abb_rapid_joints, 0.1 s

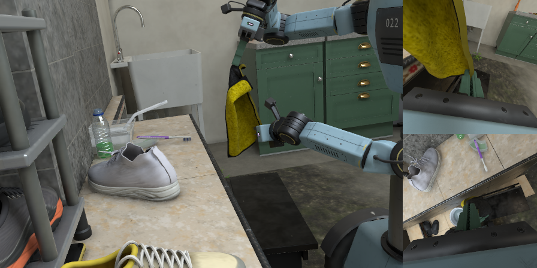R joints 79 56 -57 126 -105 101 77, 433 -245 929, 44 1 -90, -22 -97 -12, 3. L joints 22 -6 -53 83 -125 38 -45, 369 -254 692, 16 -93 -32, -99 -16 -5, 3. Torso joints 119. Camera 677 831 1048, -10 -95 -29, -98 14 -11
T_ROB_R: MoveAbsJ [79.5,56.4,-57.4,125.9,-105.3,101.0,76.6], vmax, fine, tool0;
T_ROB_R: g_MoveTo 3.3;
T_ROB_L: MoveAbsJ [22.4,-6.4,-53.2,82.5,-125.4,38.4,-45.3], vmax, fine, tool0;
T_ROB_L: g_MoveTo 3.0;
Set_torso [119.1];

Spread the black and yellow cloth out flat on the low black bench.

T_ROB_R: MoveAbsJ [75.9,57.4,-57.0,125.5,-107.5,98.6,84.5], vmax, fine, tool0;
T_ROB_R: g_MoveTo 2.5;
T_ROB_L: MoveAbsJ [19.4,-6.5,-54.7,87.4,-137.9,42.7,-37.6], vmax, fine, tool0;
T_ROB_L: g_MoveTo 0.0;
Set_torso [123.4];
